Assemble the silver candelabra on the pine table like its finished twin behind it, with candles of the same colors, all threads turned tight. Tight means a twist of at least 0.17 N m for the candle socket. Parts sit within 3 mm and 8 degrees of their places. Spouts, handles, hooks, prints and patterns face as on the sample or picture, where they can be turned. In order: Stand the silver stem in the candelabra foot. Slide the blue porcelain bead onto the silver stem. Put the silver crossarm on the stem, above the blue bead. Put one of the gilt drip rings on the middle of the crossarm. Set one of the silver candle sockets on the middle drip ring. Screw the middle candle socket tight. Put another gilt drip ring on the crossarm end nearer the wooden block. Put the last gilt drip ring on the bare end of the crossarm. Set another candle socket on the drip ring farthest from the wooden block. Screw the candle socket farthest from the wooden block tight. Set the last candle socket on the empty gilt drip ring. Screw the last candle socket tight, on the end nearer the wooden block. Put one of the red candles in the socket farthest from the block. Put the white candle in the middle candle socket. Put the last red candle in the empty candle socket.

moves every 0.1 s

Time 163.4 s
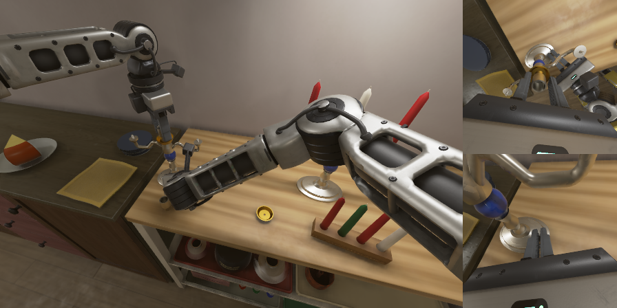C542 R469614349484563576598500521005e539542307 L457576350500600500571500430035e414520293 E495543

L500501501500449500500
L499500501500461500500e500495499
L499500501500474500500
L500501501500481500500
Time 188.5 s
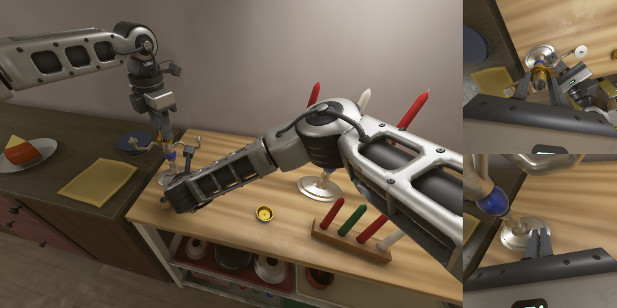C542 R468614349483561577598502521005e539543307 L457576351500600501573500432036e414521293 E495543

R503500494
R507485488497499498500
R511466485497499499500
R515456486497498499500e522464507
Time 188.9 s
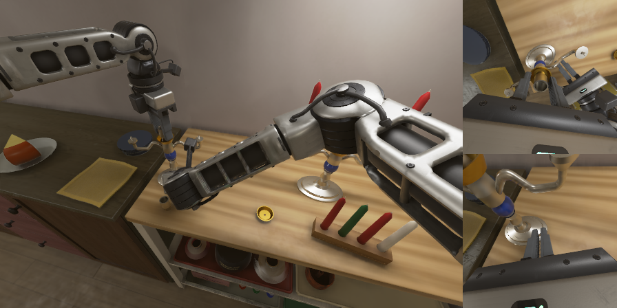C543 R472604343482564574597501522005e544537309 L457576351500600501573500432036e414521293 E495543

R518454487496497498500
R520452487495497498500 L500495500499502500500
R521451487495497498500 L500486499499503500500
R521451487496497498500e531464495 L500478493501502500500
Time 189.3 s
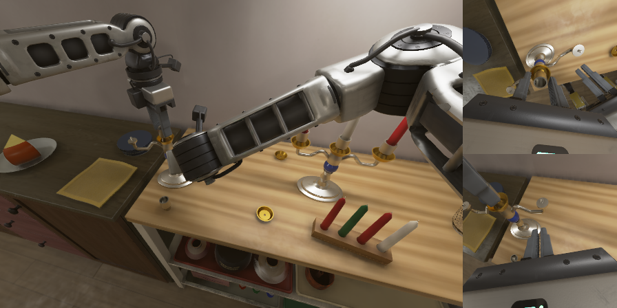C543 R481583337481570569596500527005e556521309 L457572350500600500571500430036e414520293 E495543

R520452487496496498500e529463491 L499473486502500499528
R520452486495496498500e530465488 L501478474503499497500
R521451487495497498500 L505492460504499495500
R521451487496497498500 L511504454506499493500
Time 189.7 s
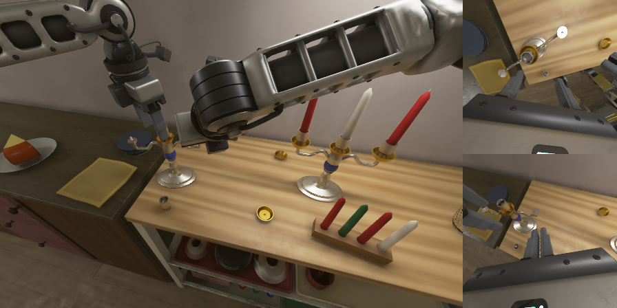C543 R488565332479574564595500532005e570506304 L458565339504600505572500430064e404516286 E495543

R520451487496497498500 L517511455507499492500
R520452487495497498500 L523516457507500492500
R521452487495497498500e526479481 L528519460507500492500
R521452487495497499500e524481480 L532520463507501492500
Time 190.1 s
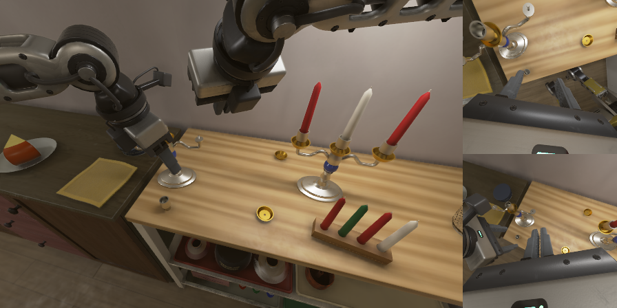C543 R499541326478579557593499537005e582497297 L469573319517597518572500431064e395520279 E495543

R520452487495497499500 L534519466507501492500
R518458489496497498500 L538519472506502493500
R514467492497497498500 L543519479506503493500
R509478495 L545521490505503494500e528511524
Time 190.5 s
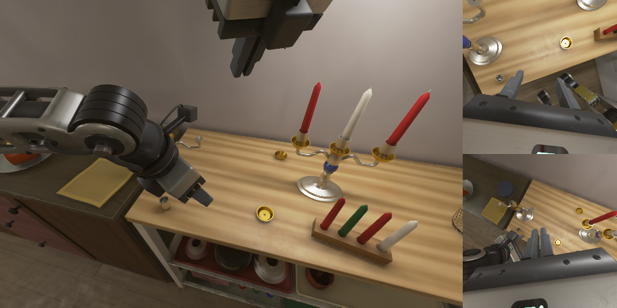C543 R505525321477582552591500541005e589492290 L485580308527593526570500429064e398525283 E495543

R505488497499499500500 L545523501505503495500e532512525
R503494499499500500500 L544526509505503495500
L543528513504502495500
L542528514504502495500
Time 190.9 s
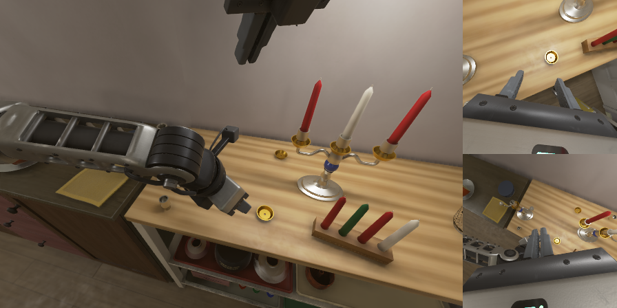C543 R507520320477583550591500542005e590491288 L507592311536588531567499425064e414531294 E495543

L541529514505502495500
L537524512504501496500e530521509
L530518509503501497500e526515506
L521512506503501498500e517509504
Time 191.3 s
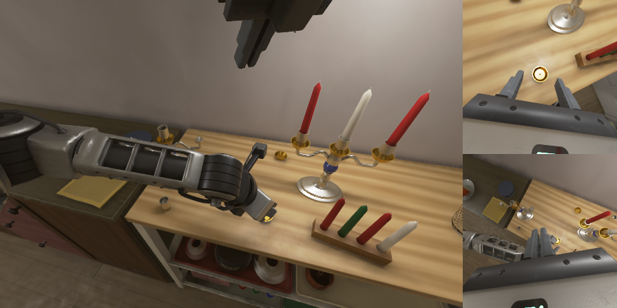C542 R507521320477583551591500541005e590491289 L522602315542584535565499424064e427541298 E495543

L512507504e510507502
L505502503501500499500e503504500
hold
hold
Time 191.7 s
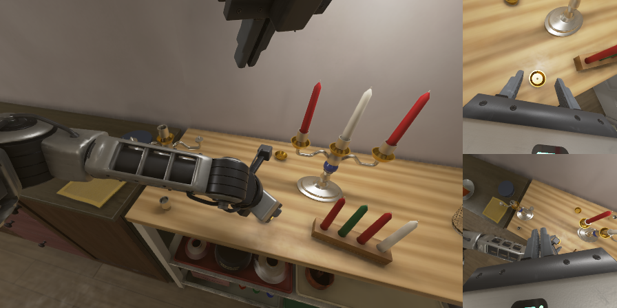C543 R507521320477583551591500541005e590491289 L524603316543583536565500424064e430543298 E495543

hold
L500500500
hold
hold
L501499499
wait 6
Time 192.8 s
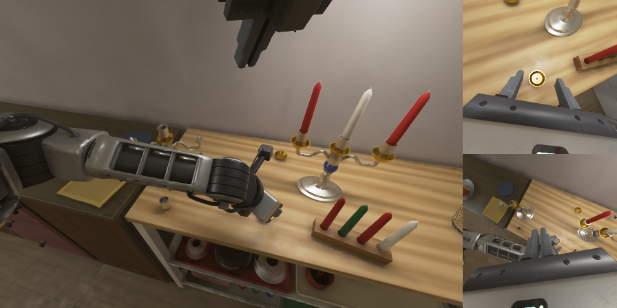C543 R507521320477583551591500541005e590491289 L524603316543583536565500424064e430543298 E495543

L501509501
L502518503
L502522503
L503523503
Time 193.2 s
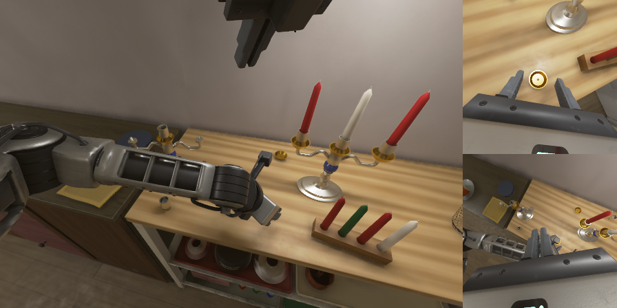C543 R507521320477583550591500541005e590491289 L525609317543583536565500424064e431547298 E495543

L503521503
L503517502
L502512502
L501508501e503502500
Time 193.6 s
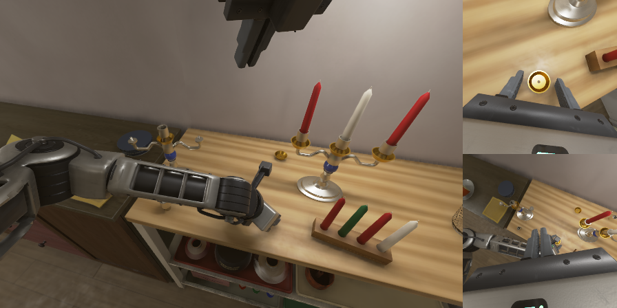C543 R507521320477583551591500541005e590491289 L526616318543583536565500424064e433552297 E495543

L501504500
hold
hold
L499500500500501500460
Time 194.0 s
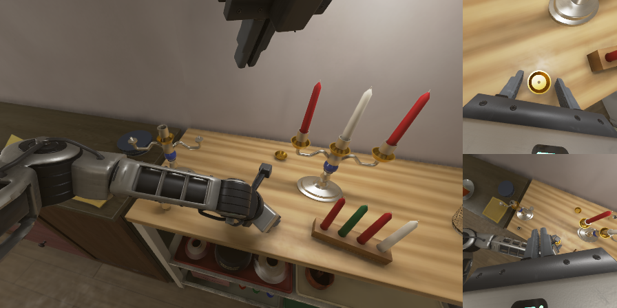C543 R507521320477583551591500541005e590491289 L527618318543583536565500424064e434552297 E495543

L500500500500501500460
L500500500500500500460
L500500500500499500490
L500500500500500500490
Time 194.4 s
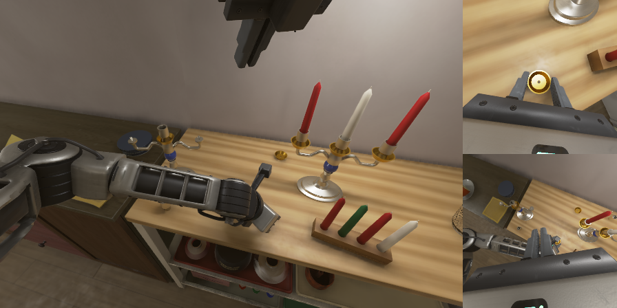C543 R507521320477583551591500541005e590491289 L526618318543583536564500423043e434552297 E495543

L500500500500500500490
hold
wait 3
L500491500
L499482501
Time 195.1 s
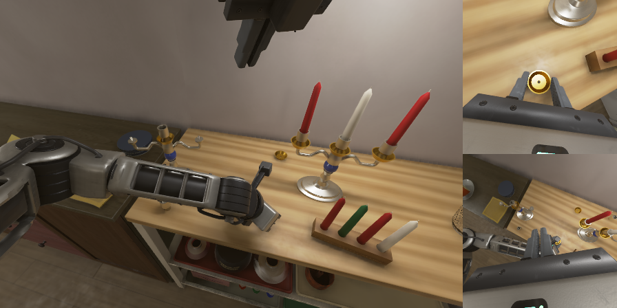C543 R507521320477583550591500541005e590491289 L526615318543583536565500424043e433552297 E495543

L492472504
L484466507500498500500
L475464511500497500500e477473499
L469465515500496500500e472471496
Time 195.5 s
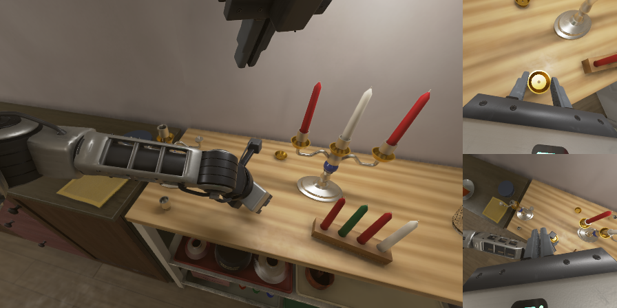C543 R507521320477583550591500541005e590491289 L518601322542583537567500426043e426542298 E495543

L466465516500496500500
L466465516500496500500
L466465516500496500500
L465466516500495500500
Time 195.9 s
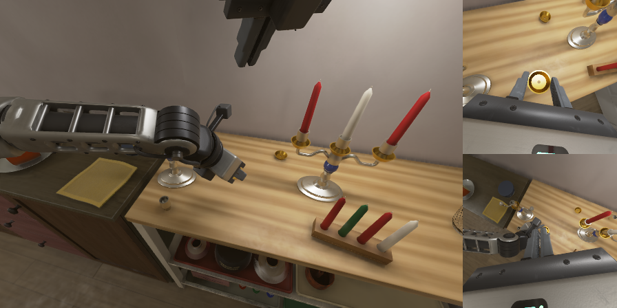C543 R507521320477583550591500541005e590491289 L505587328540583540571500430043e412532293 E495543

L464468517500495501500
L462471518500496501500
L459477520500496500500e475488481
L457484520500495500500e477492481
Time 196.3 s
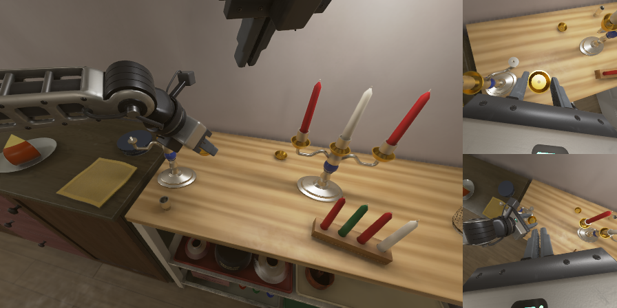C543 R507521320477583551591500541005e590491289 L485574337536583543576500435043e401525285 E495543

L463491517500496500500e482496484
L472496513500497500500
L482499508
L490500504
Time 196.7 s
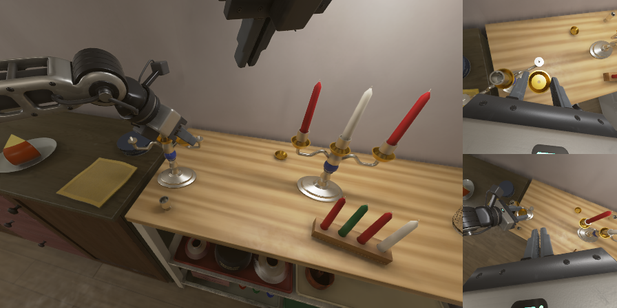C543 R507521320477583550591500541005e590491289 L474572342535583544579500438043e394524280 E495543

L496501502
hold
hold
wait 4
L504500504
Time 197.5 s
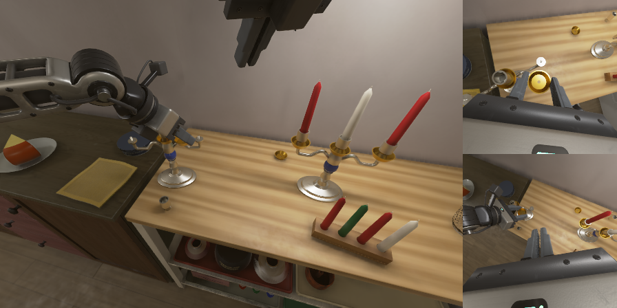C543 R507521320477583551591500541005e590491289 L474572342534583544579500438043e394525279 E495543

L507500509
L510500513
L511500514
L511501515
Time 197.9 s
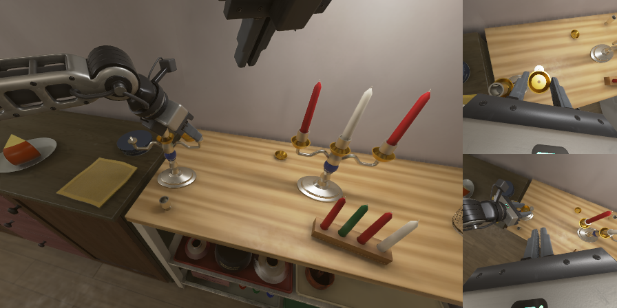C543 R507521320477583551591500541005e590491289 L478572347534583544578500438043e399525283 E495543

L511501514
L508500511
L505500507
L502503503
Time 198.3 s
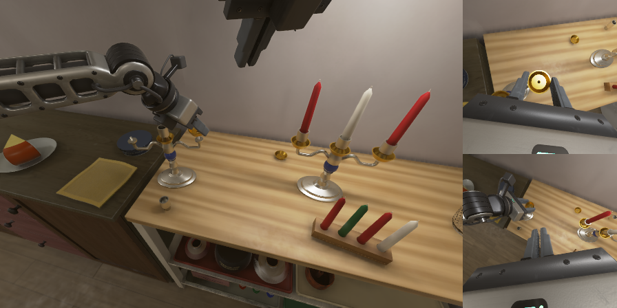C543 R507521320477583551591500541005e590491289 L481572352534583544578500438043e403525287 E495543

L501506501
L500508500
L500509500
L500509500
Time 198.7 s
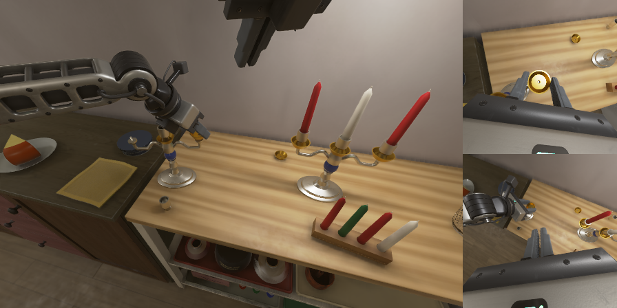C543 R507521320477583551591500541005e590491289 L481576353534583544579500438043e403527287 E495543

L500509500
L500506500
hold
hold
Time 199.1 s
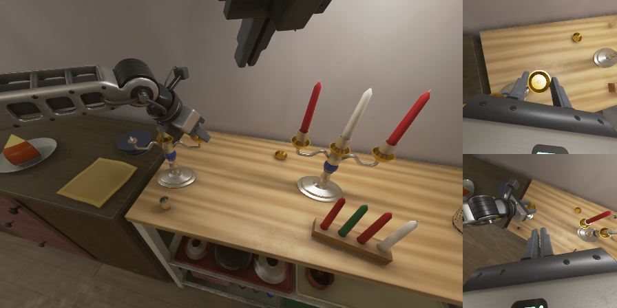C543 R507521320477583551591500541005e590491289 L481578353535583544579500438043e403528287 E495543

L500501500500499500514
hold
L500501500500500500500
hold
L499496498
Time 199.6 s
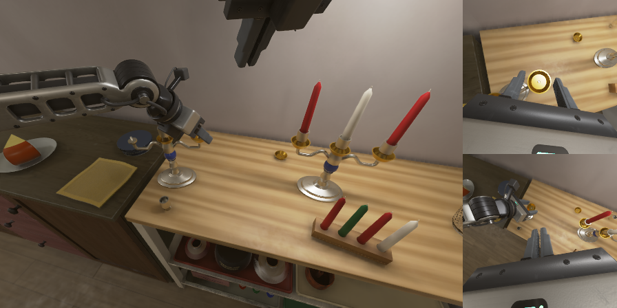C543 R507521320477583550591500541005e590491289 L481578352534583544579500439057e403528287 E495543

L497490496
L493482494
L490476494
L483473498
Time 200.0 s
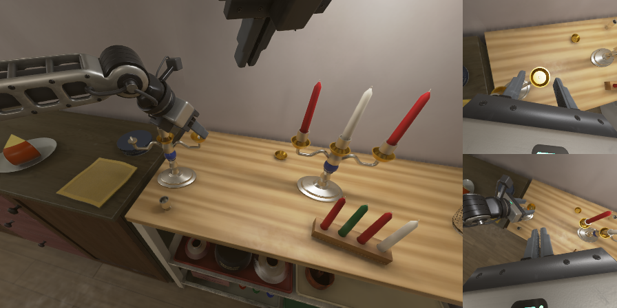C543 R507521320477583550591500541005e590491289 L479571350534583544579500439057e400525285 E495543

L474473505
L466476512e488491488
L462483516e489494489
L461492518
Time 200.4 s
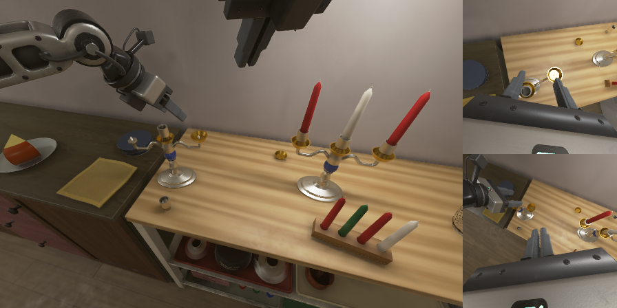C543 R507521320477583551591500541005e590491289 L465561355534583544579500439057e395522280 E495543

L460503519
L464510517
L472511513
L482509509
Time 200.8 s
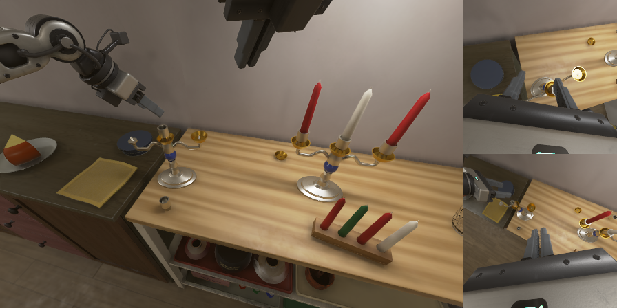C543 R507521320477583551591500541005e590491289 L450564362535583544579500438057e392525277 E495543

L489505505
L495502502
L498501501
hold
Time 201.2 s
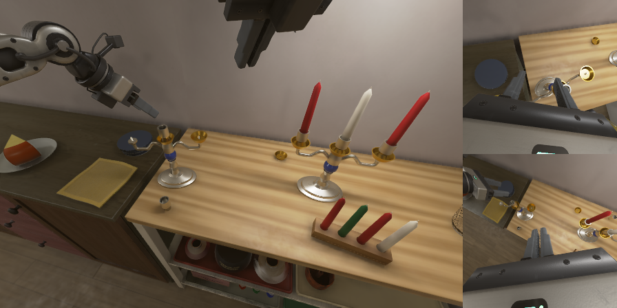C543 R507521320477583551591500541005e590491289 L446565363534583544579500439057e391526277 E495543

hold
hold
B500500497
B500500487
B500500473
